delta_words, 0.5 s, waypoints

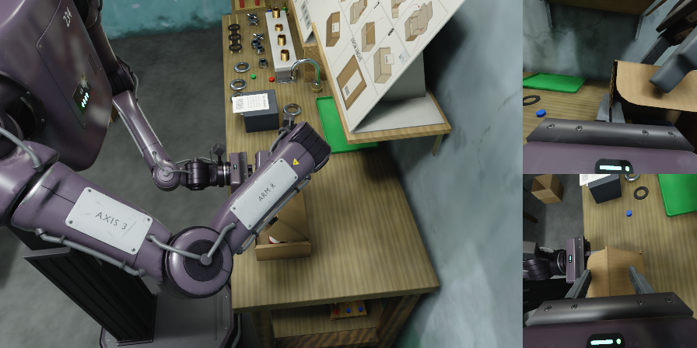R -27 752 627, -20 85 49, 98 19 6, 69. L -24 811 675, 99 9 9, 9 -3 -100, 2. Base. Camera 916, -6 77 63, 100 8 0

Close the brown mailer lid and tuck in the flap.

R right 5 down 12 tipright 5 close 15 L right 1 up 2 tipaway 0 close 2 B500500500
